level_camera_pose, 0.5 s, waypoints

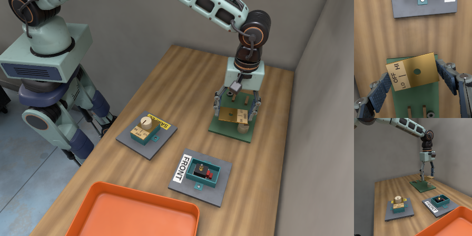R 182 567 530, 1 100 0, -98 1 19, 89. Base. Camera 689, 0 75 67, 100 -1 0
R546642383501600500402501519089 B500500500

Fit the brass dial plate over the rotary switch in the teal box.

R522644345500600500407501536077
